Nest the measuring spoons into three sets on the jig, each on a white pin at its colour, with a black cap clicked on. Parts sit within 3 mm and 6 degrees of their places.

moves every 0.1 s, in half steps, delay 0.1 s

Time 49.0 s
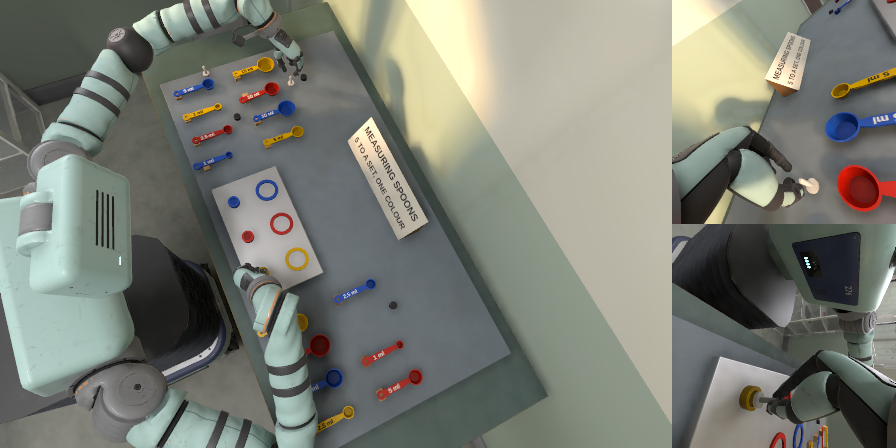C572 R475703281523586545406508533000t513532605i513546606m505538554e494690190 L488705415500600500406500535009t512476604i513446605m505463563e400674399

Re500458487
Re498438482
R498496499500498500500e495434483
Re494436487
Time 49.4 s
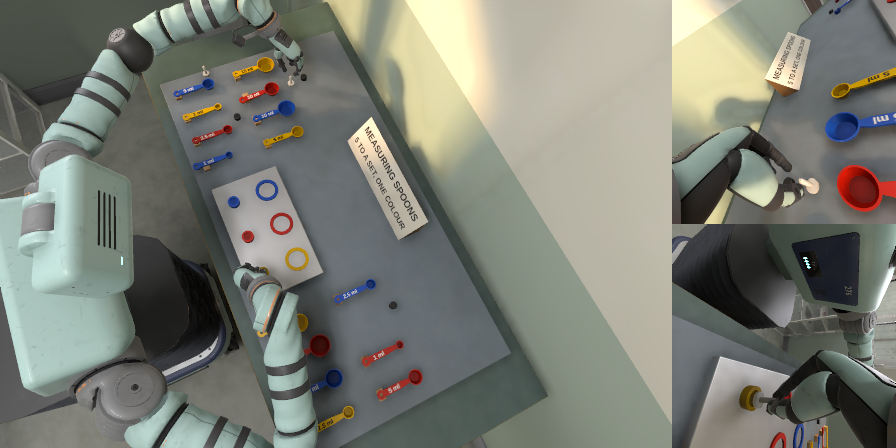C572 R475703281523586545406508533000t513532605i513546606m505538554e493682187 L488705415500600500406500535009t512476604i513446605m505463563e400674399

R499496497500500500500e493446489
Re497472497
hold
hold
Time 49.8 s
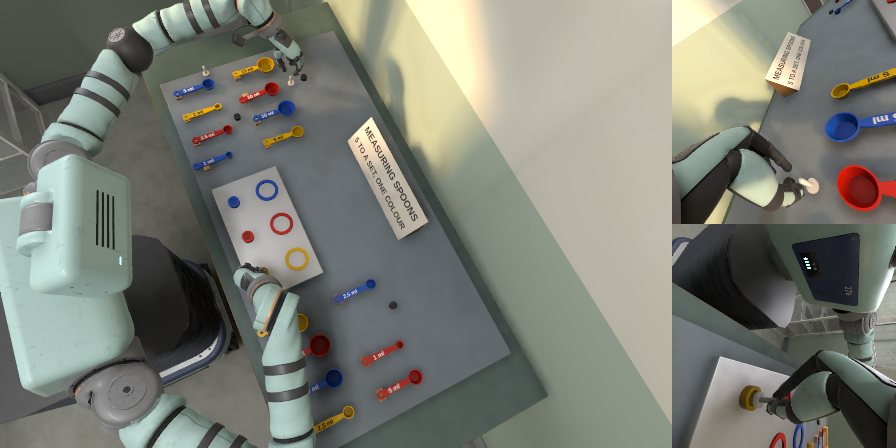C572 R475703281523586545406508533000t513532605i513546606m505538554e492670185 L488705415500600500406500535009t512476604i513446605m505463563e400674399

hold
R496500499499502497500 L499504497
R496502499499502496500 L499514497
R498502499 L499518497
R498502499 L499518497
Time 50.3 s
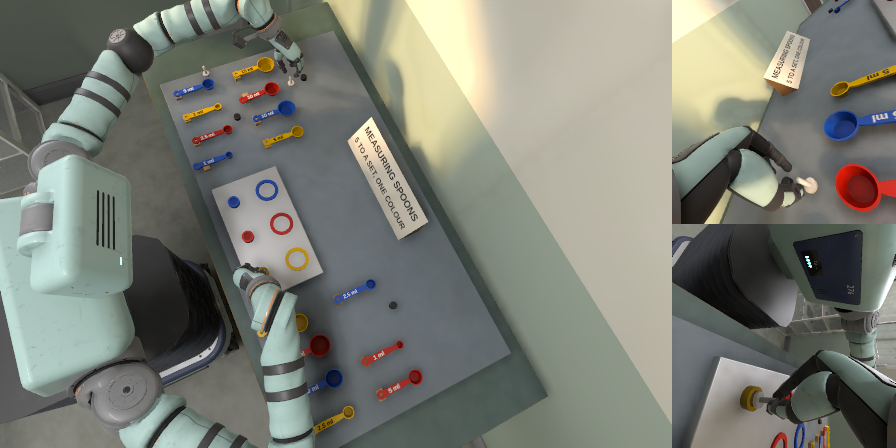C572 R474704281524586544406510533000t513532605i513546606m505538554e492670185 L488707415500600500406500535009t512476604i513446605m505463563e400675399

L499514497
R496500499 L499506497
L499500497
R496498499
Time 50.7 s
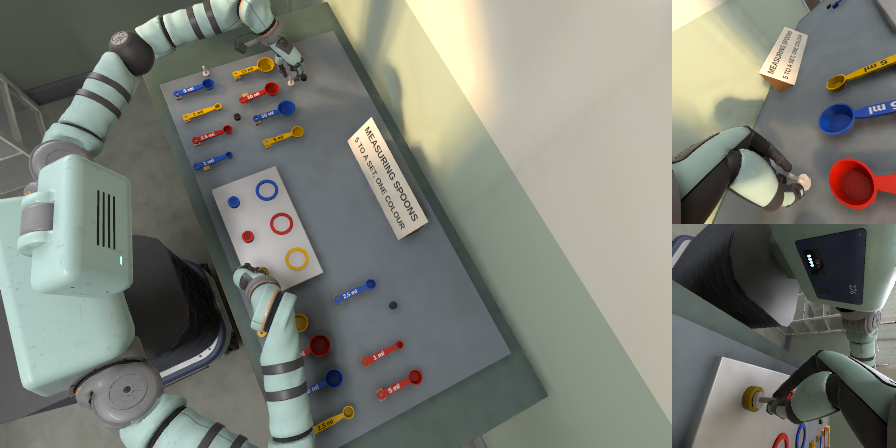C572 R474705281525586544406510533000t513532605i513546606m505538554e492670185 L488711415500600500406500535009t512476604i513446605m505463563e400677399

hold
R498498499501500504500
R501500498503500510500
R505500498505500515500
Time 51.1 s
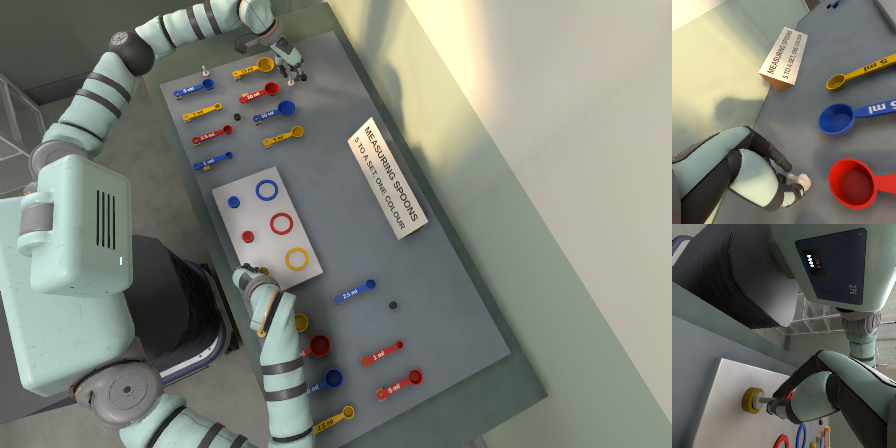C572 R474705281523587544406508533000t513532605i513546606m505538554e492671185 L488711415500600500406500535009t512476604i513446605m505463563e400677399

R506500496507500517500
R504500495507500515500
R503498497506500508500
R501498498501500503500
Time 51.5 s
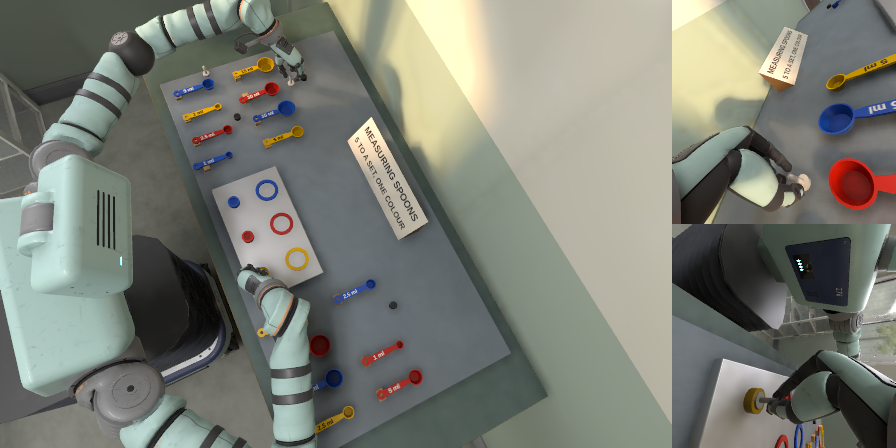C572 R475705281513587548406496534000t513532605i513546606m505538554e491674182 L488711415500600500406500535009t512476604i513446605m505463563e400677399

hold
hold
Rt500507498i501493498 Lt500498500i500502500
Rt500502499i500498499 Lt500496500i500504500
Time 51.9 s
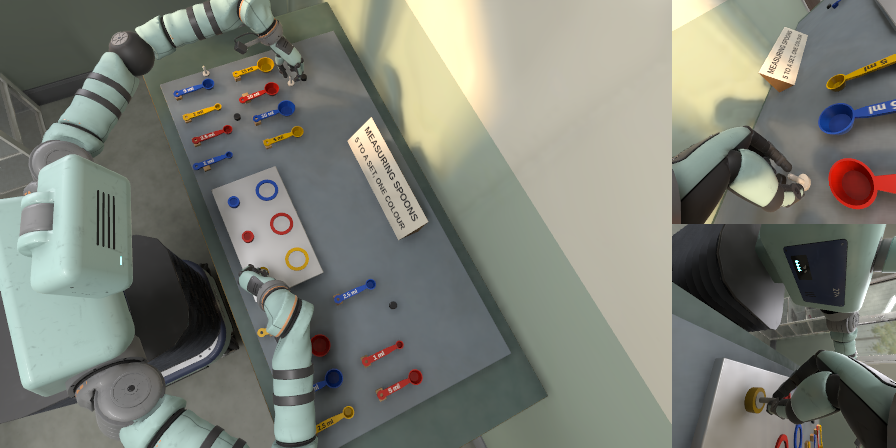C572 R475705281512587549406494534000t513532605i513546606m505538554e491674182 L488711415500600500406500535009t512476604i513446605m505463563e400677399

Rt500499500i500501500 Li500504500
Rt500499500i500501500 Lt500496500i500505500
Rt501498500i500502500 Lt500496500i500505500
Rt501498500i500502500 Lt500496500i500505500
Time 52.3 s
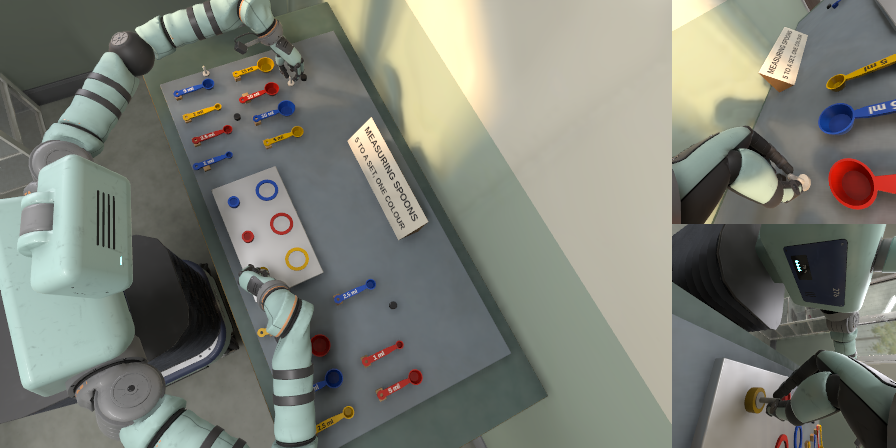C572 R475705281512587549406494534000t513531605i513548606m505538554e491674182 L488711415500600500406500535003t513472604i513450605m505463563e400677399

Rt500495500i499506500m500500501 Lt500496500i501505500
Rt499493499i499508499m500499504 Lt500496500i501505499
Ri499506499m500500504 Lt501497499m500500499
Rt500497500m500499505 Lt501494498i501507497m500500497
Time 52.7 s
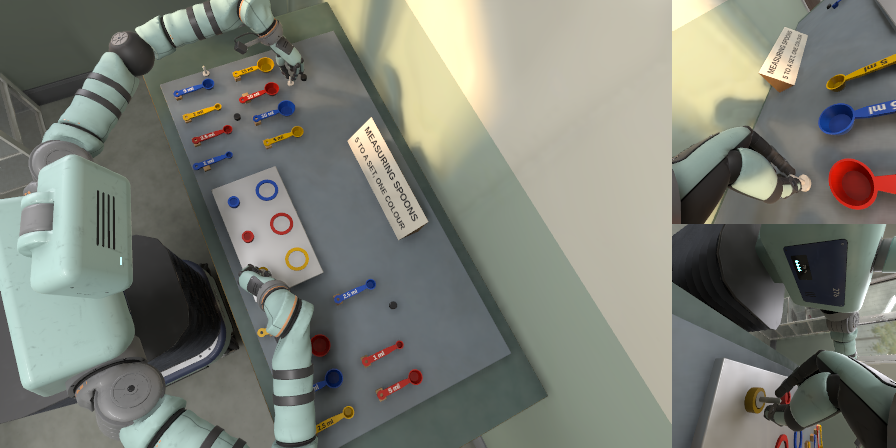C572 R475705281512587549406494534007t513525605i513554606m505537556e491674182 L488711415500600500406500535000t512470605i514454606m505463563e400677399

Rt500499500i500501500m500500504
Rm500499503 Lt501492498i501507498m500500497
R498494499m500500502 L496494499m500500497
R498486499m500500502 L496484499
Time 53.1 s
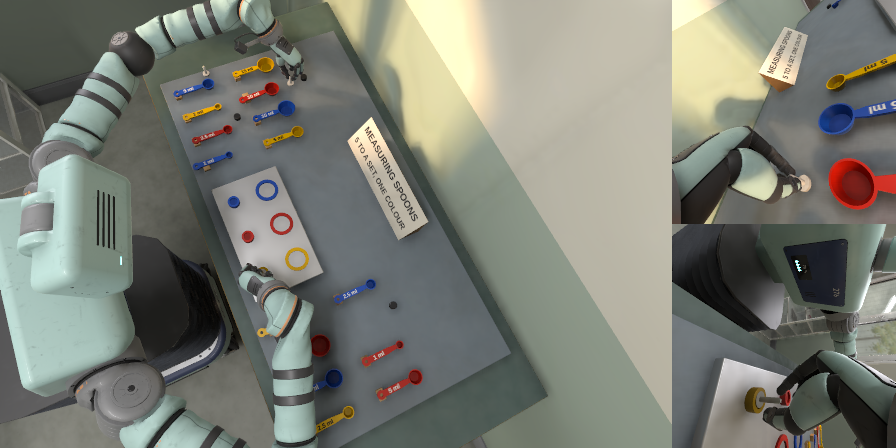C572 R475705281512587549406494534010t513524604i513556605m505536561e491674182 L488711415500600500406500535000t513469604i514454606m505463559e400677399

R499476497 L497472497
R502464488 L497450490500502500500i501508497m500500497
R508460477499504502500 L495432479500504500500
R520472462493512502500 L490434452502506501500
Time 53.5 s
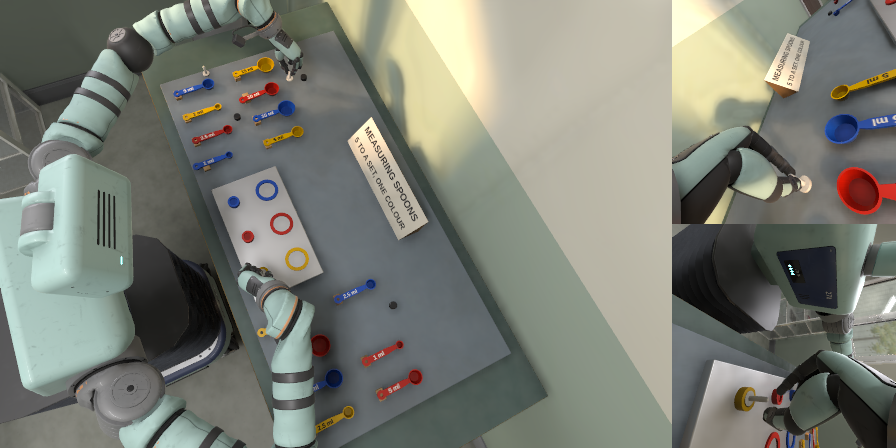C572 R476700280512587548406494534010t513524604i513556605m505537562e490672182 L488703414500600500407500536000t513469605i514455606m505463556e400674399

R530486451488520504500 L486450427502510501500
R533494448483526507500 L483470411500516500500
R533496450483528507500 L483488400499522502500
R530496451482528508500 L482496396499522502500
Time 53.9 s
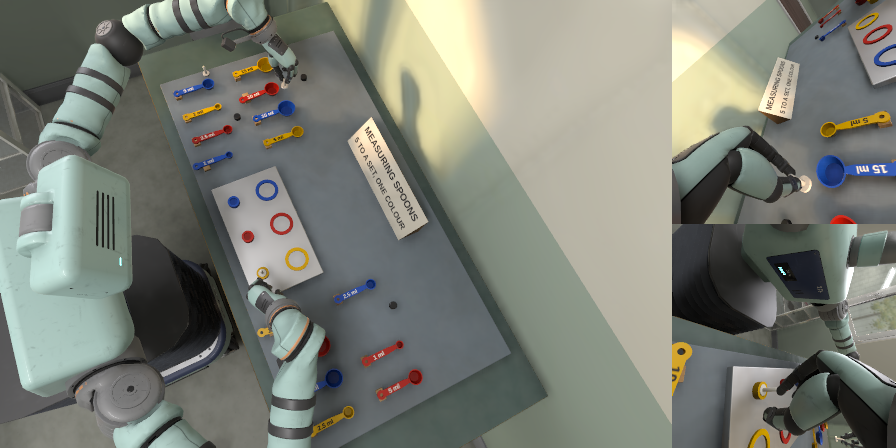C572 R483697269516591537413495549010t513524604i513556605m505537562e484666174 L485694398500600501411499545000t513469605i514455606m505463555e396670400

R528496451482528508500 L481498393499522502500
R525496449484528509500 L479498393499524502500
R522496451483530511500 L477498392499524502500
R519496452483530513500 L476498394499524502500
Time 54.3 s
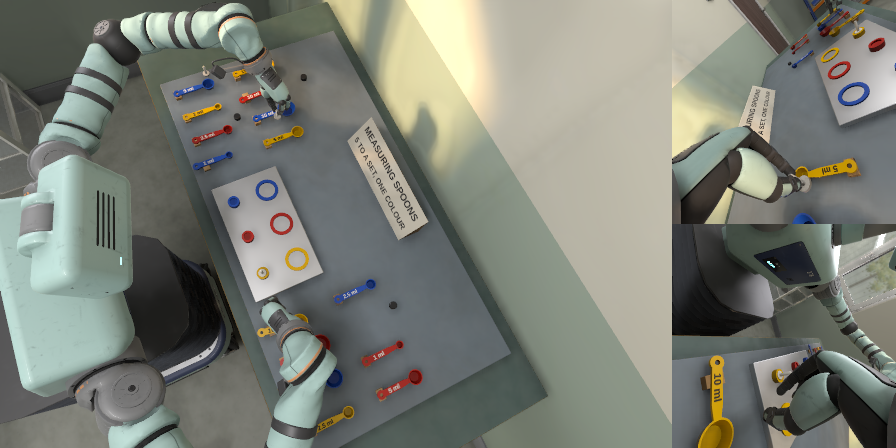C572 R489697258515596522426496568010t513524604i513556605m505537562e477661167 L481694375498600502420497559000t513469605i514455606m505463555e395670400

R519498452485528512500 L478498394499524502500
R519498454487528512500 L478498394499524502500
R517498453486528514500 L476498394499524502500
R514502456488528515500 L476498396499524502500
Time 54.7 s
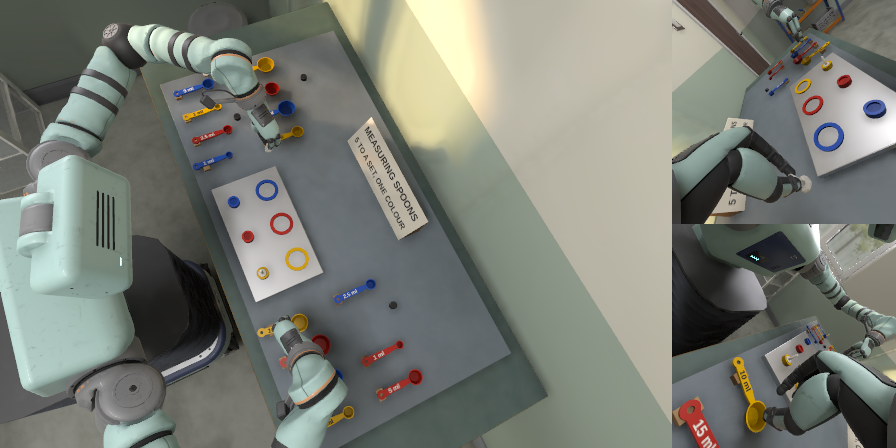C572 R494697247509599508444498583010t513524604i513556605m505537562e470657163 L477694352498600504431496573000t513469605i514455606m505463555e400671399

R515508459489526513500 L476498396499524502500
R513522462492518510500 L476498396499524502500
R509532469496510505500 L475498398499524502500
R504528482497504501500 L475498398500522500500
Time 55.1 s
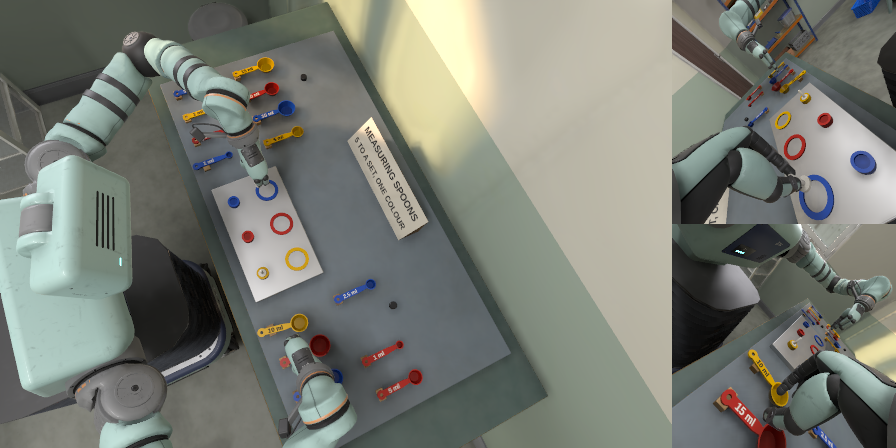C572 R497701238500600501458499591010t513524604i513556605m505537562e465654160 L472694329497600505446494584000t513469605i514455606m505463555e410672395

R499518496 L476498402500520500500
R497508501 L478506413499516502500
L481516427498510499500
L486528450498506499500e524514481
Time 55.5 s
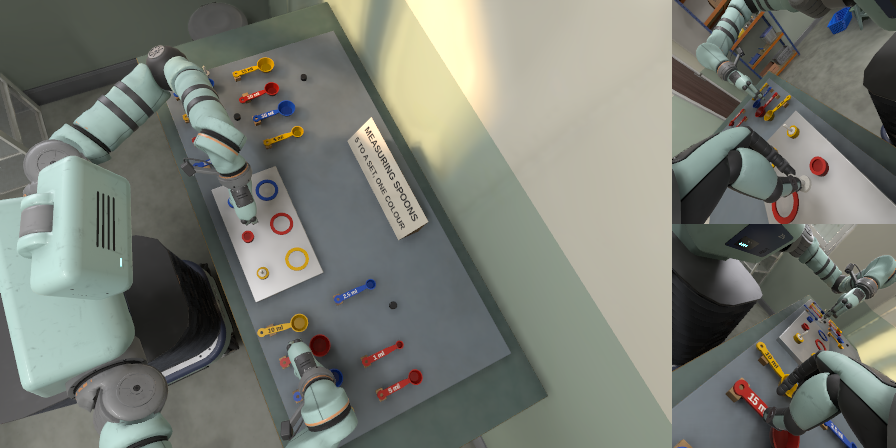C572 R497706236500600500459500591010t513524604i513556605m505537562e464654160 L467696308497600506458493590000t513469605i514455606m505463555e423673387

L490532473
L495526490
L499518497
hold
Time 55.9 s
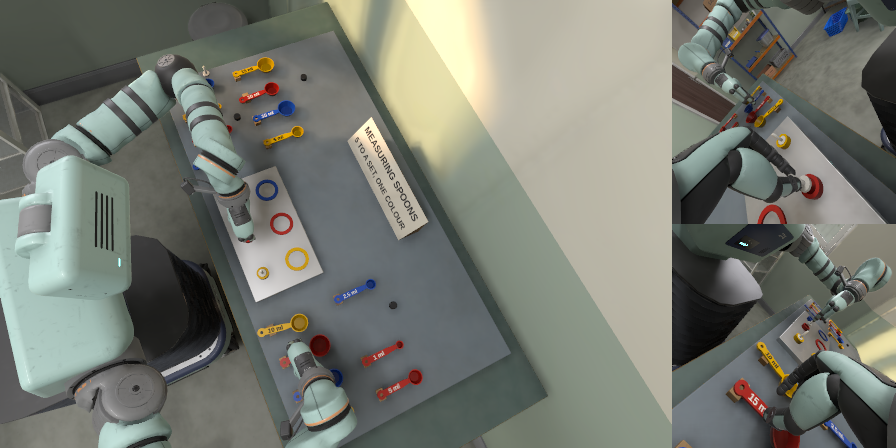C572 R497706237500600500459500591010t513524604i513556605m505537562e464654160 L466702302497600506459494591000t513469605i514455606m505463555e427675384

R498496499 L497500501
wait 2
L497496501
hold
R497496501 L497496501
R499496504 L499496504
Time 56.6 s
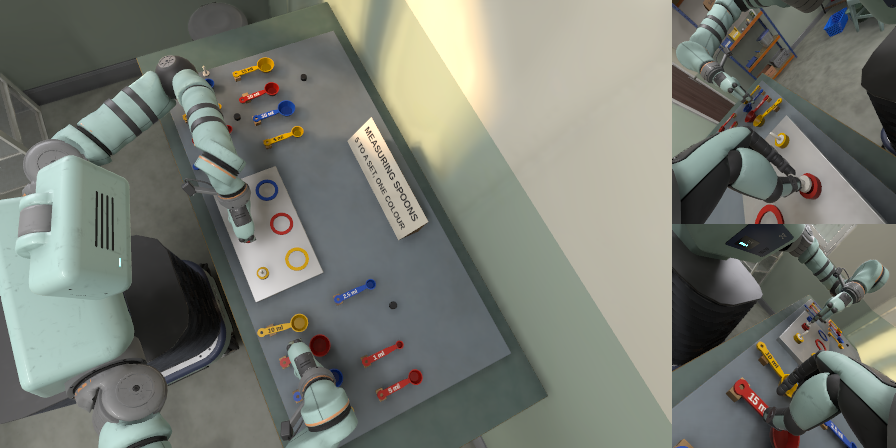C572 R498705236500600500459500591010t513524604i513556605m505537562e464654160 L466703302497600505459494591000t513469605i514455606m505463555e427676384

hold
hold
hold
Rt500499500i500501500
Rt500492502i500510502m499501510
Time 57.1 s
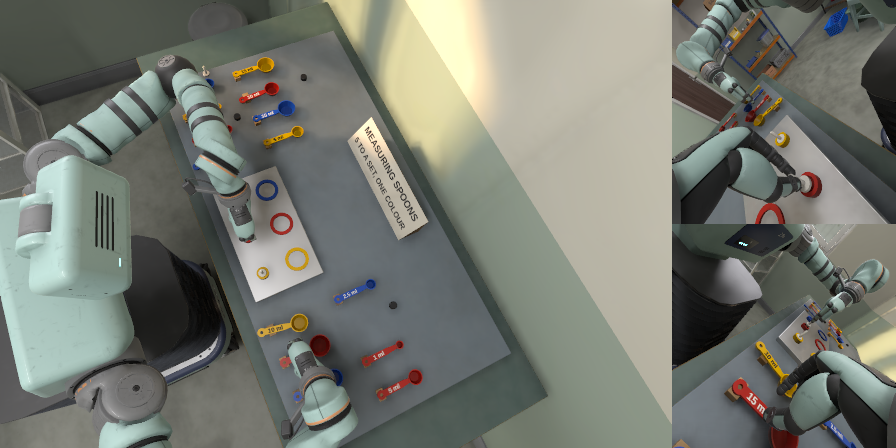C572 R498705237500600500459500591010t513524604i513556605m505537562e465654160 L466703303497600505459494591000t513469605i514455606m505463555e426676384

Rt500480502i501521502m498509527
Rt500471499i504528499m497533539
Rt500474497i504523497m498550532
Ri504513497m500540516
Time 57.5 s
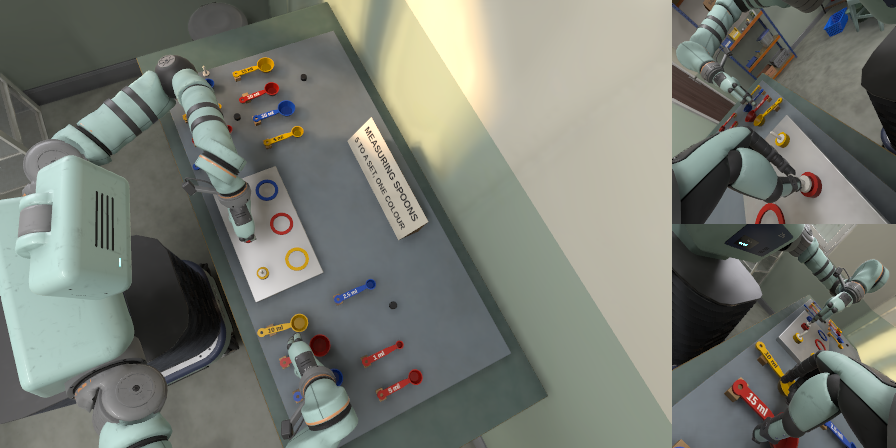C572 R498705237500600500459500591053t513502606i515580607m503554597e465654160 L466703303497600505459494591000t513469605i514455606m505463555e426676384

Rt500492498m501524502
Rm501510499
hold
hold
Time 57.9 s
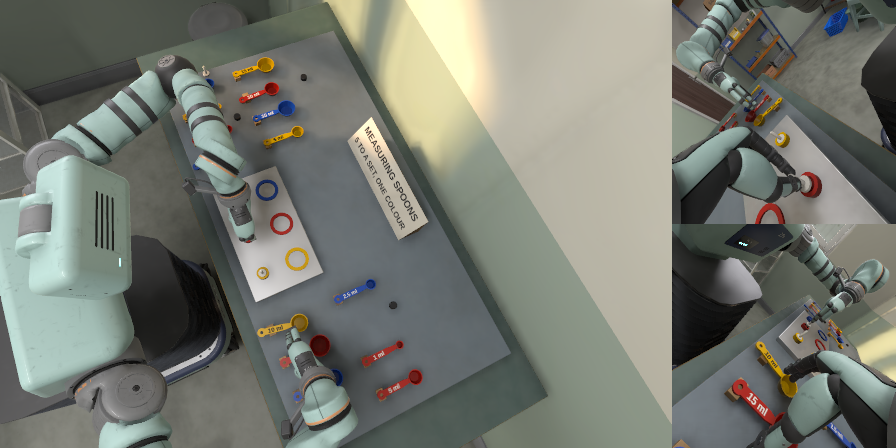C572 R498705237500600500459500591081t513490603i518589604m503588605e465654160 L466703303497600505459494591000t513469605i514455606m505463555e426676384

hold
L498496499503500503500
L499498497509500505500
L499500497507500505500
L498502499505500504500
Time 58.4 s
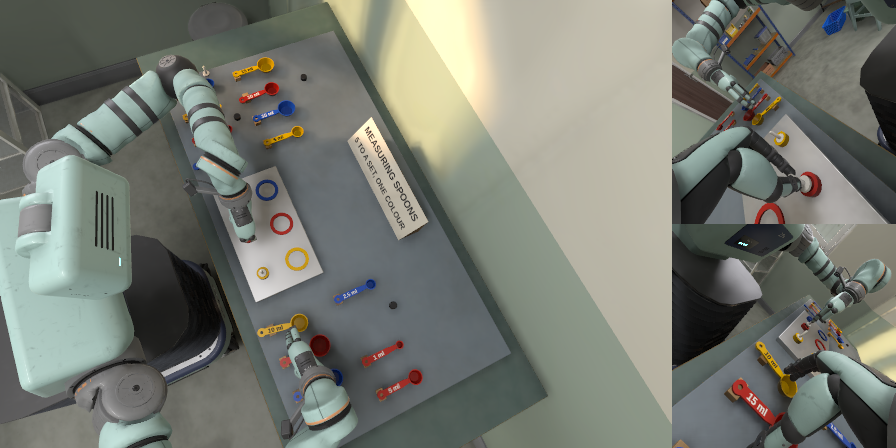C572 R498705237500600500459500591081t513490603i518589604m504589605e465654160 L466703303495600509459490591000t513469605i514455606m505463555e428675383

L497502501
hold
L498500499
L498500499
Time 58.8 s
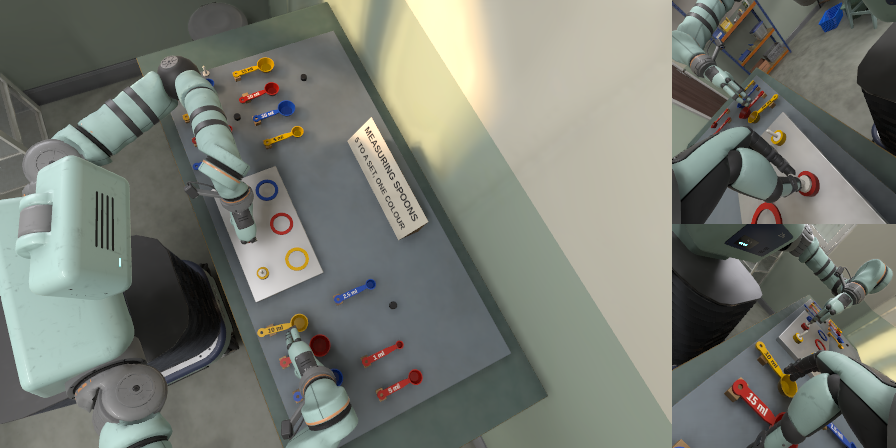C572 R498705237500600500459500591081t513490603i518589604m504589605e465654160 L466704302493599511460487591000t513469605i514455606m505463555e429674382

L499500497
hold
L498498499498500499500
L496500501494500498500
